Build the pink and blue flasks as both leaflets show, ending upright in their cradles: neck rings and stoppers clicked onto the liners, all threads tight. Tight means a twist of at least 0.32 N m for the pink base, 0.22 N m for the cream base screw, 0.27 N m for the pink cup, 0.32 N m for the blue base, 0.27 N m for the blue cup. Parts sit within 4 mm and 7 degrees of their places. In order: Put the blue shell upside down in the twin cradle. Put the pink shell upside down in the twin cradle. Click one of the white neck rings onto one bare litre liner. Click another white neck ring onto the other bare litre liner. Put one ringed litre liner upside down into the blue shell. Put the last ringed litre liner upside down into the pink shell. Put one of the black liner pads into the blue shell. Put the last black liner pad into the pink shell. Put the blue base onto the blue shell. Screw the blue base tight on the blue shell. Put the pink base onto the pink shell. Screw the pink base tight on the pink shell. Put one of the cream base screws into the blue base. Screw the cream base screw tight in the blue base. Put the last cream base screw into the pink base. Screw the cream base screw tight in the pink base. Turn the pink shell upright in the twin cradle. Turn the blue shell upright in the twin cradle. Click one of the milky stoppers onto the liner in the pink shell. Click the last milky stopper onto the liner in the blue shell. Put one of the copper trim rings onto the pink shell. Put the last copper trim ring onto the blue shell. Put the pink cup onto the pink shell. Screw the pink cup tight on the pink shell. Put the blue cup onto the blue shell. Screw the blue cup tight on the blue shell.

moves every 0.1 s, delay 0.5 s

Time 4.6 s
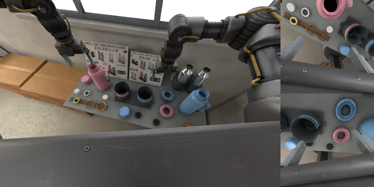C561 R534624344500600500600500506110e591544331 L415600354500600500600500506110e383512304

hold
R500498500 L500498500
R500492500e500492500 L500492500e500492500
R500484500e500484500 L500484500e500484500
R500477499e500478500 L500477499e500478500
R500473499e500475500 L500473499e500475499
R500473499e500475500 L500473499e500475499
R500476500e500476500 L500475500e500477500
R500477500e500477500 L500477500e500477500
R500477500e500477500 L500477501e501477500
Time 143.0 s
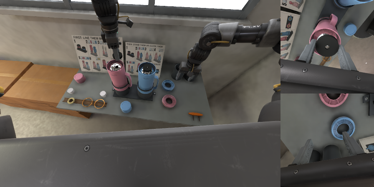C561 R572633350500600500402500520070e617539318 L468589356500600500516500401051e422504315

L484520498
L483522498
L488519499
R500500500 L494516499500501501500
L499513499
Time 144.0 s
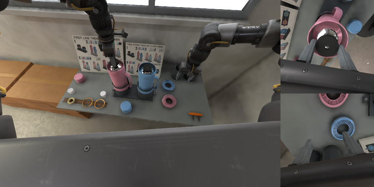C561 R572633350500600500402500520070e618539318 L461600355500600500515500401051e416510317

hold
hold
L500500500
hold
hold
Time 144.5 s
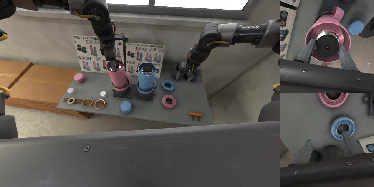C561 R572633350500600500402500520070e618539318 L461605355500600500515500401062e415514319

R496508504500494500540 L500490500
R492518510500487500500 L500481500
R485531517500478500500 L500475500
R480540523500471500500 L500477500e502483492
R477546526500466500500 L500486500
R478545525501466500500
R482537520501473500500
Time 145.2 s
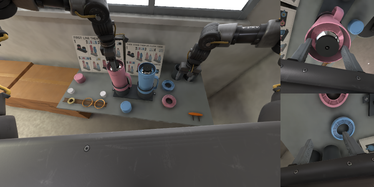C561 R572634351500600500401500517070e617539318 L461604355500600500515500401070e415513319

R488525514501482500500
R494512507501490500500 L500499499
R498504502
hold
hold
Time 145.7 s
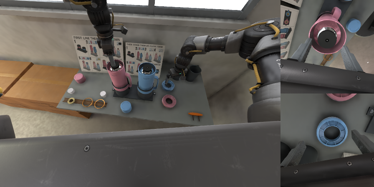C561 R562654362500600499405500467110e601551328 L461595355500600500515500401070e416507316

R500506499
R500512498
R500516498
R500515499
R500515500
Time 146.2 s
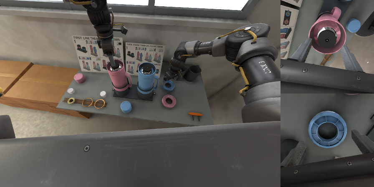C560 R559661365500600500413500451110e595555331 L461595355500600500515500401070e416507316

R500514500
R500513500
R500512499
R500507500
R500503500
